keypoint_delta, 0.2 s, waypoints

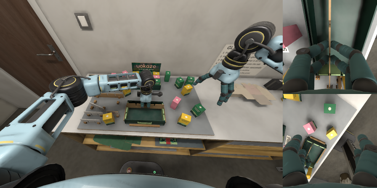R 311 322 287, 0 100 0, 45 0 -89, 112, tips 19 -66 131, 19 66 131, -19 66 131, -19 -66 131. L 25 516 338, 0 100 1, -5 1 -100, 0, tips 19 7 130, 19 -7 131, -19 -7 131, -19 7 130. Base. Head 3 50. Camera 615, 0 77 64, 100 0 0

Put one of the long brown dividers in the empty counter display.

R500500500 L500519500500499496500499505t500491496i500515493m500515493r500486493 B500500500
